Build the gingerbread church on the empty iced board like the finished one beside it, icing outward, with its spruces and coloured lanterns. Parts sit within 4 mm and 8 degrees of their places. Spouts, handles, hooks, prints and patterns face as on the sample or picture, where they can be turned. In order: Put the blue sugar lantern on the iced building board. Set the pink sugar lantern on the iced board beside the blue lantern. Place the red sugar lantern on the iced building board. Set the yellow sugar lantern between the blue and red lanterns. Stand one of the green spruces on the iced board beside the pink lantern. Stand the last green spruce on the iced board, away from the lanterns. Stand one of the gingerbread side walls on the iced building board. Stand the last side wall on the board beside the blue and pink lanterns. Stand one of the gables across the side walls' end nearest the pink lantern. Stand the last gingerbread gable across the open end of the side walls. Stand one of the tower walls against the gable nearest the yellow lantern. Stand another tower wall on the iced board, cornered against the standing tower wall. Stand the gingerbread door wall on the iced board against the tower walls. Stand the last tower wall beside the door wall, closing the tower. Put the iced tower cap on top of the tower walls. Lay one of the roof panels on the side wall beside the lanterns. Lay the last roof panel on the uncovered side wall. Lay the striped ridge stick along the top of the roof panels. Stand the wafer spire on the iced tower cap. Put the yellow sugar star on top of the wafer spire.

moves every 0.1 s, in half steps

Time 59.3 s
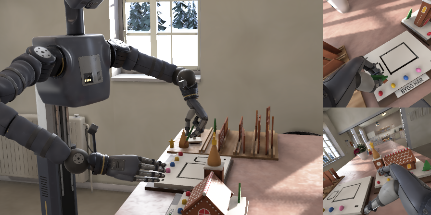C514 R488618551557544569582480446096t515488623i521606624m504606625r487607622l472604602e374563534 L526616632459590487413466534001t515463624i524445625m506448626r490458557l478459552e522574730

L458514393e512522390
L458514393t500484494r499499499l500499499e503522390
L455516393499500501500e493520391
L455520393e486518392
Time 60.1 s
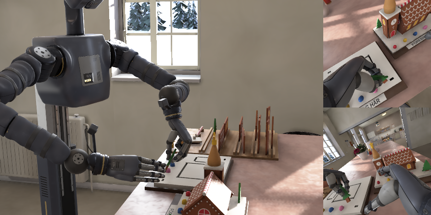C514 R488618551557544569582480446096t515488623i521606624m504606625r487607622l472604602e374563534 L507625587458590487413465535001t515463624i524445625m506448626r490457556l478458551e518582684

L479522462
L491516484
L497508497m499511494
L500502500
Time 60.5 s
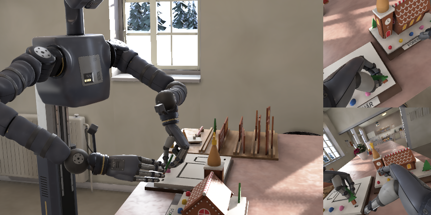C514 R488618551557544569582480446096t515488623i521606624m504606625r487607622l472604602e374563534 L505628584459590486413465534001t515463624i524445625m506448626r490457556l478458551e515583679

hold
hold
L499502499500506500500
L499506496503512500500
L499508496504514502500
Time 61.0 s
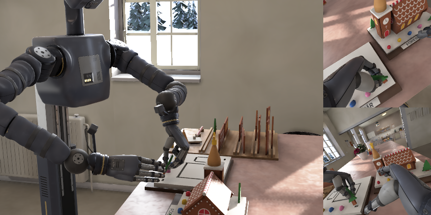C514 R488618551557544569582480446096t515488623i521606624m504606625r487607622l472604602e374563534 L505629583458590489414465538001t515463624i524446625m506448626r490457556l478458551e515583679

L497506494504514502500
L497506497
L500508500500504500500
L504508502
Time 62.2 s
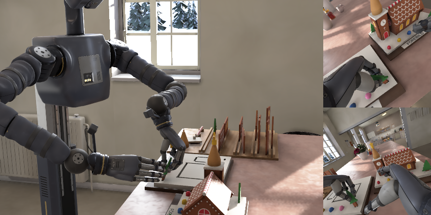C514 R488618551557544569582480446096t515488623i521606624m504606625r487607622l472604602e374563534 L504631584475596486410482540001t515463624i524446625m506448626r490457556l478458551e515583679

L484500503502494472500
L483502496510496475500
L486502491517496477500
L488504489519498480500
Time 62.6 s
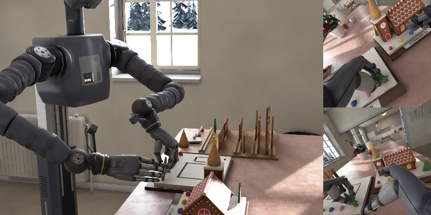C514 R488618551557544569582480446096t515488623i521606624m504606625r487607622l472604602e374563534 L502631584495600492407498536001t515463624i524446625m506448626r490457556l478458551e511583672

L491506490518500484500
L492506491515500489500
L495506494512500492500
L497510497507500496500
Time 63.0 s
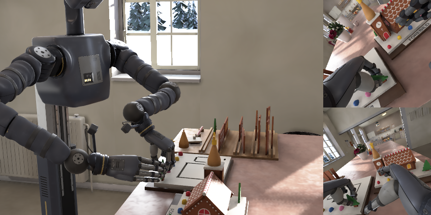C514 R488618551557544569582480446096t515488623i521606624m504606625r487607622l472604602e374563534 L500633582504600503407503536001t515463624i524446625m506448626r490457556l478458551e507581664

L499510496
Lt499485494m499512493
hold
hold
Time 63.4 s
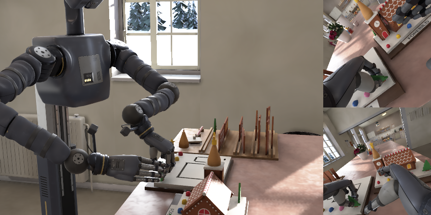C514 R488618551557544569582480446096t515488623i521606624m504606625r487607622l472604602e374563534 L500634582505600504407503536001t514463624i524446625m505448625r490457556l478458551e506581663

Lt500492498i499503499m501506497
L500498500t501500500i500499500m501500500
Lt501501500i500498500m501498500
Lt500502500i500497500m500497500
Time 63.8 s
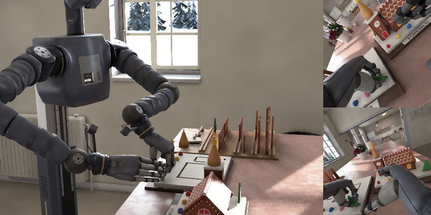C514 R488618551557544569582480446096t515488623i521606624m504606625r487607622l472604602e374563534 L500634582504600504407503536004t515465625i524445625m506447626r490457556l478458551e506581663

Lt500503500i500496500m499496500
Lt500505500i500494500m499491500r500501502l500501501
Lt500503500m500493500r501503503l501503503
Lt500501500m501495500r500502506l500501504
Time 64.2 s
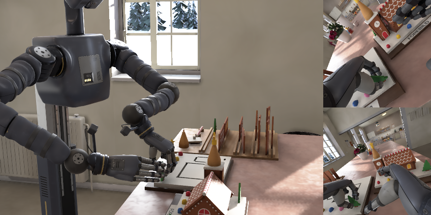C514 R488618551557544569582480446096t515488623i521606624m504606625r487607622l472604602e374563534 L500634582504600504407503536013t515469624i523440625m505441625r490458557l478459551e506581663

Lr500501504l501501503
Lr500500503l501500506
Lr500500502
Lr500500502
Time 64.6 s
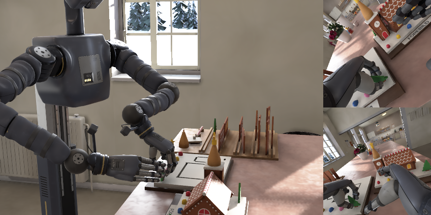C514 R488618551557544569582480446096t515488623i521606624m504606625r487607622l472604602e374563534 L500634581504600504407503536016t515469625i523438625m506438626r490460562l479461558e506581663

Li500499500m500499500r500500502
L500488503t500509500i500491500m500491500r500500502
L500470503t500510500i500490500m500490500r500500502e510482496
L500452500r500500502
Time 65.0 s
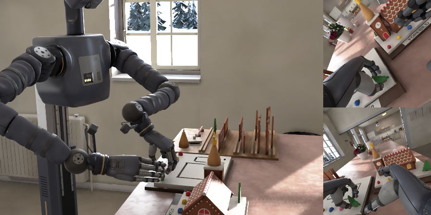C514 R488618551557544569582480446096t515488623i521606624m504606625r487607622l472604602e374563534 L500631582504600504407503536028t515475625i524431625m506431626r490460565l479460559e507580663

L500438500e513466491
L501442504e519456494
L505458512e521460503
L512478532e526480523
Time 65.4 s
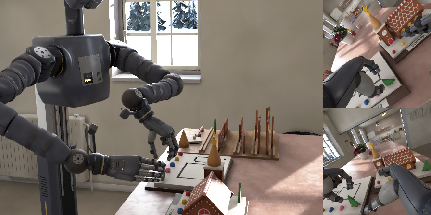C514 R488618551557544569582480446096t515488623i521606624m504606625r487607622l472604602e374563534 L500619583505600504407503536036t515479624i524428625m506428626r490460566l479460559e511572663

L521492556500500500500e534496547
L532500581
L540504601499500499500
L542506610e545502607
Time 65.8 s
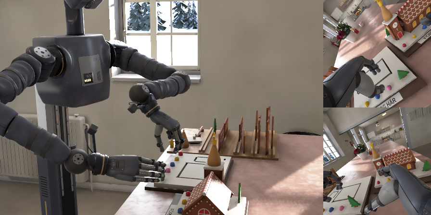C514 R488618551557544569582480446096t515488623i521606624m504606625r487607622l472604602e374563534 L507618599505600503407504536036t515479624i524428625m506428626r490460566l479460559e520572678

L544508611e539496613
L547506609499498501500e531492618
L545504607e522488623
L548500607500500500500e513482625
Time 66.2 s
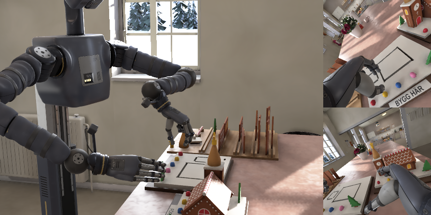C514 R488618551557544569582480446096t515488623i521606624m504606625r487607622l472604602e374563534 L517620623505600502406504535036t515479624i524428625m506428626r490460566l479460559e527570704

L551496608e503478626
L551492608500500500500e490478630
L551490605e479476632
L553488603e469466627
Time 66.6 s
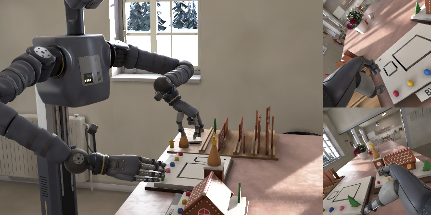C514 R488618551557544569582480446096t515488623i521606624m504606625r487607622l472604602e374563534 L528618647505600501406504535036t515479624i524428625m506428626r490460566l479460559e525566733

L554486605499500499500e458458624
L554484605e448454616
L552484606e440450607
L550484606
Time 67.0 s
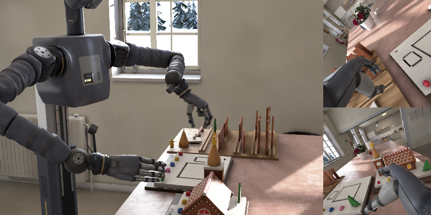C514 R488618551557544569582480446096t515488623i521606624m504606625r487607622l472604602e374563534 L540615670506600501407505535036t515479624i524428625m506428626r490460566l479460559e514555759

L550488606499500499500
L548490607
L545494610497500497500
L542498610
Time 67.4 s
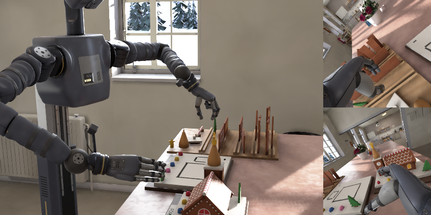C514 R488618551557544569582480446096t515488623i521606624m504606625r487607622l472604602e374563534 L550613693507600499407507535036t515479624i524428625m506428626r490460566l479460559e497546776

L541500611497498497500
L538504611497498497500
L536510612497500497500
L533516602497500497500e454480520
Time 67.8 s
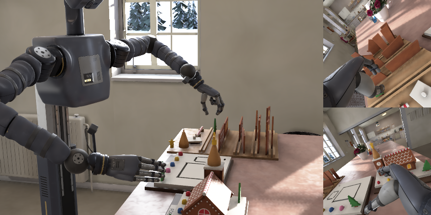C514 R488618551557544569582480446096t515488623i521606624m504606625r487607622l472604602e374563534 L557613715509600498407509535036t515479624i524428625m506428626r490460566l479460559e483537784

L528520588497500497500
L519522563497500497500
L509524534
L504518513
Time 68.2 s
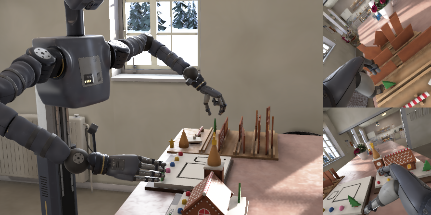C514 R488618551557544569582480446096t515488623i521606624m504606625r487607622l472604602e373563534 L563619732511599496407512534036t515479624i524428625m506428626r490460566l479460559e479536786

hold
L500502500
hold
Lt500498500m500501500
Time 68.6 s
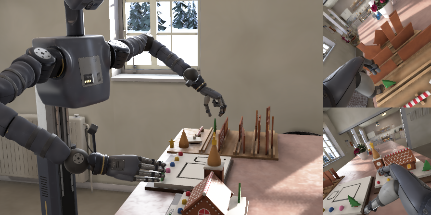C514 R488618551557544569582480446096t515488623i521606624m504606625r487607622l472604602e373563534 L563620733511599496407512534036t515479624i524428625m506428626r490460566l479460559e479536785

L500506500t500494500i500504500m500506500
L499518499
L499530499t500494500i500504500m500506500
L499536501t500495500i500504500m500506500
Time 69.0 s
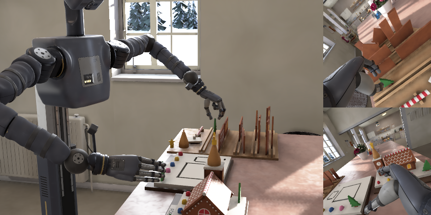C514 R488618551557544569582480446096t515488623i521606624m504606625r487607622l472604602e373563534 L563624732511599496407512534024t515472625i523432625m506434626r490460566l479460559e481537785

L499540501t500496500i500504500m500506500
L500540500t500496500i500504500m500506500
L500536500500500497500t500495500i500504500m500506500
L499532499t500495500i500504500m500506500
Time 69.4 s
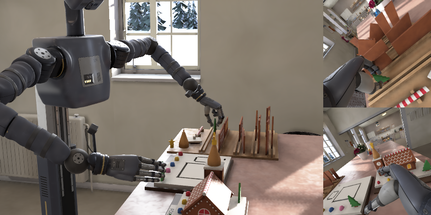C514 R488618551557544569582480446096t515488623i521606624m504606625r487607622l472604602e373563534 L563633732512599496407513534013t515467625i524437625m506442626r490460566l479460559e484541784

L500520500500500500500t500495500i500504500m500506500
Lt500495500i500505500m500506499
Lt500495500i500505500m500505499
Lt500500499i500505500m500501500
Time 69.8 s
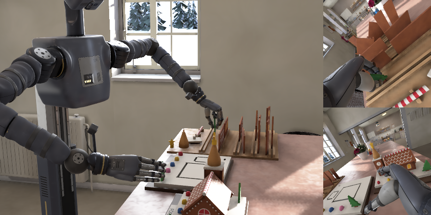C514 R488618551557544569582480446096t515488623i521606624m504606625r487607622l472604602e373563534 L563635732512599496407512534004t515464625i524441626m506446626r490460566l479460559e485542783

Lt500497499i500501500m500501499
L500490500t501490497i499503499m500505498r500500499l500500499
L500472500t502483495i499504498m499508496r500500497l500500497
L497466494500500497500t502481493i499507497m499509495
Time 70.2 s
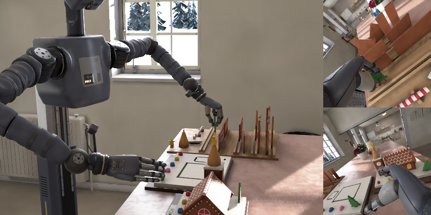C514 R488618551557544569582480446096t515488623i521606624m504606625r487607622l472604602e373563534 L563631732512599496407512534002t515462624i523443625m506447626r490460564l479460558e484541784

L494470484502500496500r500500497
L487476458502500496500i499508497m499510495r500500497l501499498
L480480430503500495500i498508497l501499498
L474484405502498493500t501483494r500500497l500499498
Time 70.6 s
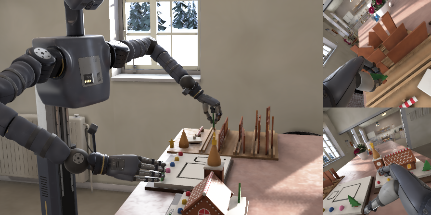C514 R488618551557544569582480446096t515488623i521606624m504606625r487607622l472604602e373563534 L559626721516599498407516534001t515461624i524443625m506447626r490460561l479459555e483541784

L468486389502498493500
L465486383503500495500r500499497l500500498
L467488382503500495500e572526454
L469488382502500493500e584526441
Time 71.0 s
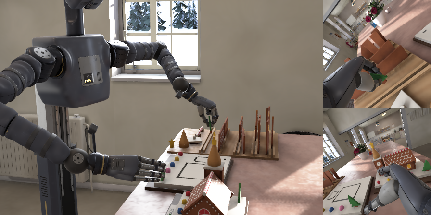C514 R488618551557544569582480446096t515488623i521606624m504606625r487607622l472604602e374563534 L552623696520598499408519534001t515461624i523443625m506447626r490459558l479459553e496546777

L469488382503500492500r500499498l500499498e585534427
L474488381503500489500e587538411
L475494380505500488500e586540393
L485494379505500485500r499499499e579542378
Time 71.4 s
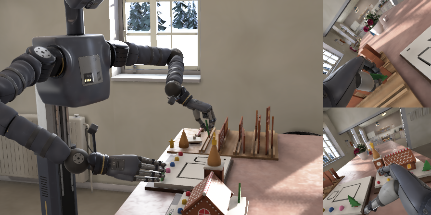C514 R488618551557544569582480446096t515488623i521606624m504606625r487607622l472604602e374563534 L547621669529596502410527535001t515461624i523443625m506447626r490459556l478458551e515554758

L495500378505498482500e568544366
L505508380505498479500e553544361
L513514380504500478500e536540360
L519520389505500479500
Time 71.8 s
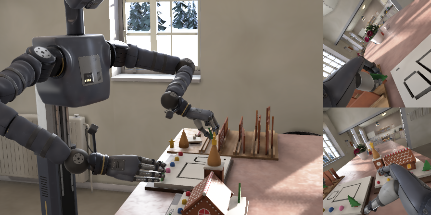C514 R488618551557544569582480446096t515488623i521606624m504606625r487607622l472604602e374563534 L550623643544590506415539535001t515461624i523443625m506447626r490458556l478458551e527563728

L524524404505500479500
L522524432504500483500
L516526464502500490500
L509518486
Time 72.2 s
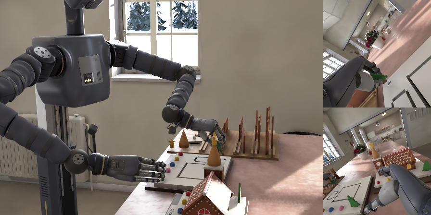C514 R488618551557544569582480446096t515488623i521606624m504606625r487607622l472604602e374563534 L554628630552585509419546536001t515461624i523443625m506447626r490458556l478458551e527570710

L503508497
hold
hold
L500500500500502500500
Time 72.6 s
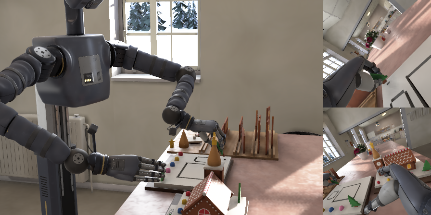C514 R488618551557544569582480446096t515488623i521606624m504606625r487607622l472604602e374563534 L555628630552585509419546536001t515461624i523443625m506447626r490458556l478458551e527571709

L501502501503508500500
L503504503506514500500
L504504504507518502500e505482517
L504504504505518503500
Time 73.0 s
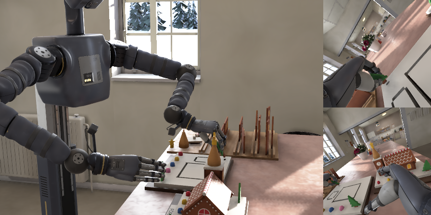C514 R488618551557544569582480446096t515488623i521606624m504606625r487607622l472604602e374563534 L555629631552585506423544547001t515461624i523443625m506447626r490458556l478458551e527569712

L504504502505518503500t500483494r500499500
L503506500504516502500
L501506501503510500500
L501508501
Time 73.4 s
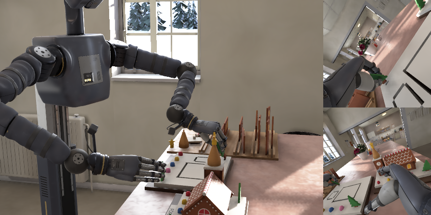C514 R488618551557544569582480446096t515488623i521606624m504606625r487607622l472604602e374563534 L556630631552585504428542555001t515461625i523443625m506447626r490457556l478458551e528567716

L497508500
L494504500
L494502503501500501500
L496502501503498506500
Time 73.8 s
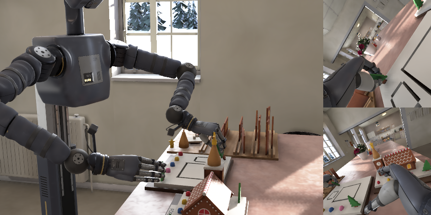C514 R488618551557544569582480446096t515488623i521606624m504606625r487607622l472604602e374563534 L555632631551586505427541555001t515461625i523443625m505447626r490457556l478458551e527567715

L502500496504496513500
L507498493505494520500
L510496491507494526500e508476485
L513496491508494527500
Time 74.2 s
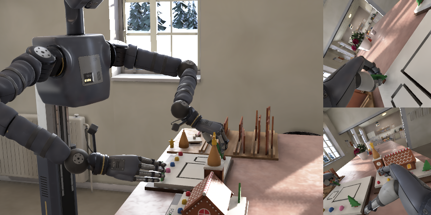C514 R488618551557544569582480446096t515488623i521606624m504606625r487607622l472604602e374563534 L556631630537592510419526553001t514462625i523443625m505447626r490457556l478458551e528564714

L515496492504492529500
L514498495498494528500
L514500504490496525500
L514500509483496523500
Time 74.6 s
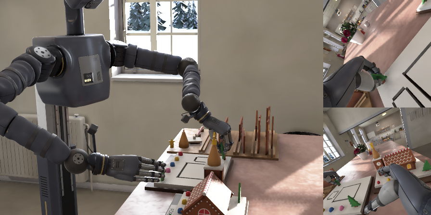C514 R488618551557544569582480446096t515488623i521606624m504606625r487607622l472604602e374563534 L558631630517598508413511549001t514462625i523443625m505447625r490457556l478458551e529562714

L511502512481498520500
L511504512481500515500
L507508510484500509500
L505508509488500505500
